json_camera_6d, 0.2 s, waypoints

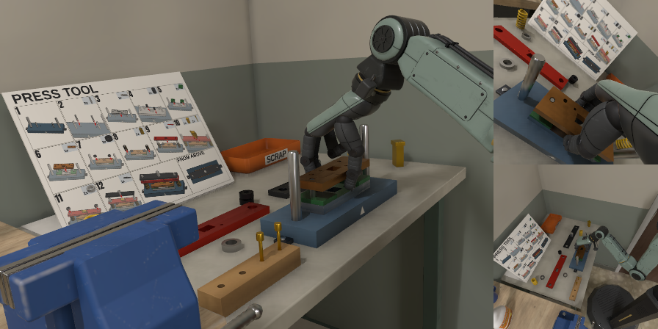R 161 27 836, 13 96 25, -75 -7 66, 36, tips 20 28 148, 31 87 150, 8 80 149, -13 52 67. Base. Camera 306, -8 -97 -24
{"arm": {"position": [0.161, 0.027, 0.836], "rotation": [-0.649, 0.275, -0.709, -0.749, -0.070, 0.659], "gripper": 0.036, "thumb": [0.020, 0.028, 0.148], "index": [0.031, 0.087, 0.150], "middle": [0.008, 0.080, 0.149], "ring": [-0.013, 0.052, 0.067]}, "base": [0.000, 0.000, 0.000]}

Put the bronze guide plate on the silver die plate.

{"arm": {"position": [0.161, 0.025, 0.835], "rotation": [-0.649, 0.276, -0.709, -0.749, -0.071, 0.659], "gripper": 0.037, "thumb": [0.020, 0.028, 0.148], "index": [0.031, 0.088, 0.150], "middle": [0.008, 0.081, 0.149], "ring": [-0.013, 0.052, 0.067]}, "base": [0.000, 0.000, 0.000]}
